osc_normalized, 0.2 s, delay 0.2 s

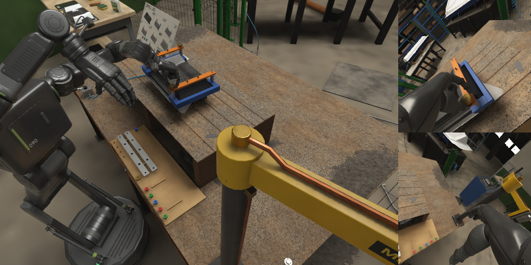R 431 71 639, 0 0 -100, 100 0 0, 96, tips 15 -12 123, 21 106 124, 4 106 125, -13 107 122, -28 104 102. L 407 459 398, 0 0 -100, -67 -74 0, 4, tips -2 -34 124, 31 -61 126, 6 -44 70, -10 -42 62, -21 -40 55. Base. Camera 885 -399 1090, -27 63 -73, 94 33 -5

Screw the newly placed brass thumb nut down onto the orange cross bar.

[0.000, 0.000, 0.000, 0.000, 0.000, 0.000, -1.00, 0.000, 0.000, 0.000, 0.000, 0.000, 0.000, 0.000, 0.000, 0.000, 0.000, 0.000, 0.000, 0.000, 0.000, 0.000, 0.000, 0.000, 0.000, 0.000, 0.000, 0.000, 0.64, 0.065, 0.011, -0.005, -0.060, -0.013, 0.001, 0.000, 0.000, 0.000, 0.000, 0.000, 0.000, 0.000, 0.000, 0.000, 0.000, 0.000, 0.000]
